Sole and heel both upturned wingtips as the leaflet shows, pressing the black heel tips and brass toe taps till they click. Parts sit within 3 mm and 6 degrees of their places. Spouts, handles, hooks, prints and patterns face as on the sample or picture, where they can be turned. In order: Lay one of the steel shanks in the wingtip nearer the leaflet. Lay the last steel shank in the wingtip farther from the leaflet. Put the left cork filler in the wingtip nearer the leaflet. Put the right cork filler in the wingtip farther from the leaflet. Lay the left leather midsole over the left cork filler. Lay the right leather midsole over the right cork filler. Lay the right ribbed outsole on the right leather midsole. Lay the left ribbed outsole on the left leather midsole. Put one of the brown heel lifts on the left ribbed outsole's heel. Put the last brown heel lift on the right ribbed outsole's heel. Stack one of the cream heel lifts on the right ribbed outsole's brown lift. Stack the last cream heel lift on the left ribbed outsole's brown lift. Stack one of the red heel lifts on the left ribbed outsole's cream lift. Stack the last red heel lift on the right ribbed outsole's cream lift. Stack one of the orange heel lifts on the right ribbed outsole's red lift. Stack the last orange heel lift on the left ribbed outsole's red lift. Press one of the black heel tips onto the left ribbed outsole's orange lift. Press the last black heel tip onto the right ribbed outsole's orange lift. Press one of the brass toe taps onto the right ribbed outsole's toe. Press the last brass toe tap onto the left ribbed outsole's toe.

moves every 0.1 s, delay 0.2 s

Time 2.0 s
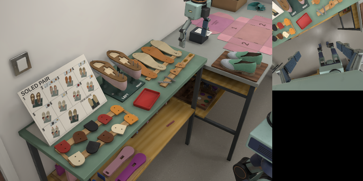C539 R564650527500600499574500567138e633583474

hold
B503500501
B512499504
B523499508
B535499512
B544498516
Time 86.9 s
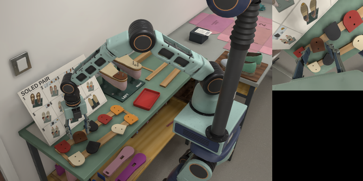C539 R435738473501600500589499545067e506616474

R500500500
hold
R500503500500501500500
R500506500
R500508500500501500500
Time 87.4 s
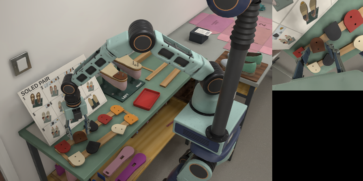C539 R436739473500600500589500546067e506616474

R500507500500500500485
R500504500500500500500
R500501500
hold
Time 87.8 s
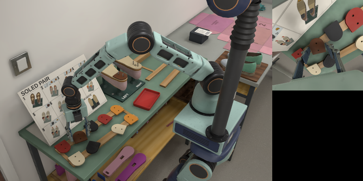C539 R436742473500600500589500545063e505618474

hold
R500496500500500500492
R500490500
R503481505
R508475512500502500500
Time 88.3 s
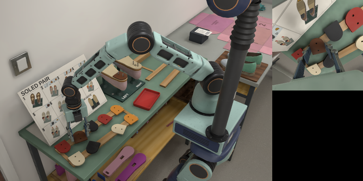C539 R436742473500600500590500544059e505618474

R515472524500508500500
R522471535500515499500
R526472542500524499500
R526473543500532499500
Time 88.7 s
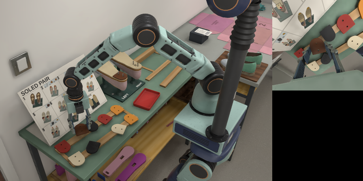C539 R438733476500600500591500542059e510610476

R525475541500536499500
R524476541500537499500
R524476541500538499500
R524476539500537499500
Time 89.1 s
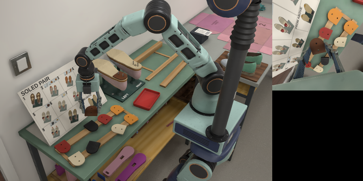C539 R450720496500600500600500496059e520600481

R524476539501537499500
R525476540501538499500
R525479541500538499500
R525481542500537499500
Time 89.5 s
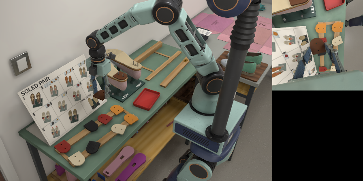C539 R460709514500600499582500442059e529593484

R526485543501537499500
R527489544501538500500
R527494544500537500500
R528497545500538499500
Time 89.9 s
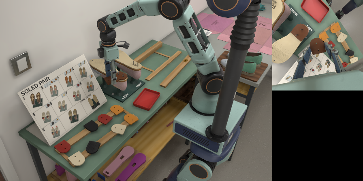C539 R472701533501600499537499407059e534590487

R528499546501538499500
R528500546501537499500
R529501547501532500500
R529501548501526500500
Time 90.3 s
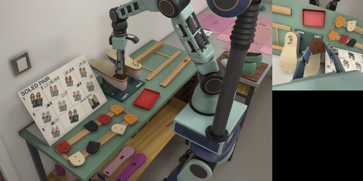C539 R483699552501600499480499402059e533591492

R527503542500518499500
R521505534500509499500
R513506522501504500500
R507506510
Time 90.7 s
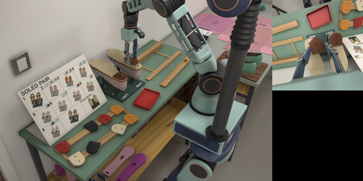C539 R496699572501600498443499418059e529595500

R503504503
R500502501
hold
hold
